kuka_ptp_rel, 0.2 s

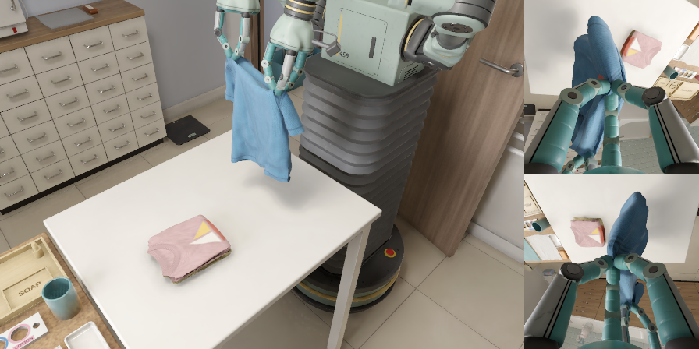R joints 123 19 -90 86 -111 116 72, 520 -54 1253, 26 6 -96, -72 68 -15, 2, tips 0 -5 147, 8 7 147, -8 7 147. L joints 128 26 -102 92 144 -102 -36, 522 104 1226, 25 -6 -97, 65 75 12, 2, tips 0 8 147, 8 -6 148, -8 -5 147. Torso joints 390. Base. Camera 1070 662 1642, -51 -57 -65, -74 67 0

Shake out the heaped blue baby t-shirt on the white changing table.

R: PTP_REL {A1 5.39, A2 0.21, A3 1.22, A4 1.03, A5 2.45, A6 4.15, A7 -0.42}
R: GRIP(33.1)
L: PTP_REL {A1 6.25, A2 0.58, A3 0.18, A4 1.81, A5 6.56, A6 -3.12, A7 2.57}
L: GRIP(33.3)
SET_base({forward 0.5, left 0.0, turn_left 0.00})
